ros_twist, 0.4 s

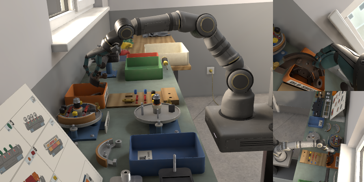R 651 54 138, 17 1 -98, 97 -17 17, 5, tips 14 30 104, 19 48 105, 5 47 105. Base. Camera 452 1192 463, 2 -94 -34, -100 -1 -5

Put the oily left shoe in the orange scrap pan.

twist: {linear: {x: 0.108, y: -0.122, z: -0.042}, angular: {x: -0.02, y: -0.09, z: -0.72}}
gripper: {position: 0.000}
thumb: {thumb_x: 0.000, thumb_y: 0.000, thumb_z: 0.000}
index: {index_x: 0.000, index_y: 0.000, index_z: 0.000}
middle: {middle_x: 0.000, middle_y: 0.000, middle_z: 0.000}
cmd_vel: {linear: {x: 0.000, y: 0.000}, angular: {z: 0.000}}
